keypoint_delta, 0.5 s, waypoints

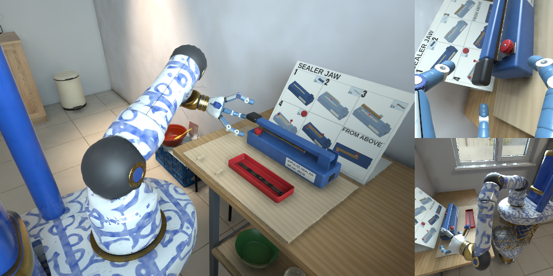R 138 489 921, 96 26 -14, -26 97 2, 113, tips 0 -58 146, 67 41 143, -50 29 146. Base. Camera 1355, 0 54 84, 100 1 0

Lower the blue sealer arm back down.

R432429511496513498503488500t500501501i484489503m499500500 B500500500
